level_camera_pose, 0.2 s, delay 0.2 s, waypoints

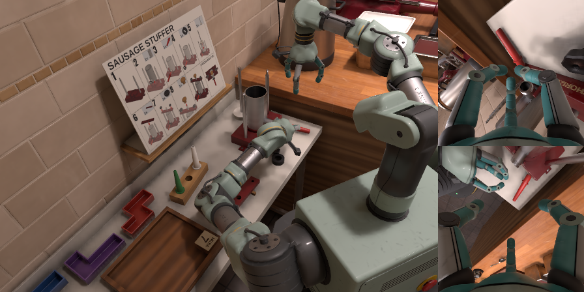R 221 658 1016, 0 100 0, 43 0 91, 102, tips 0 -59 147, 51 30 147, -51 30 147. L 176 840 981, 34 54 77, -34 83 -43, 16, tips 0 16 147, 14 -8 146, -14 -8 147. Base. Camera 921, -7 68 73, 100 10 0
R555665504500600500543500591102t500500500i500500500m500500500 L544710495534554577466583457016t500500500i500500500m500500500 B500500500

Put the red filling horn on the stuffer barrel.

R558676510494593537497463593055t500523500i478487500m522487500 L524707473514572568461567437016
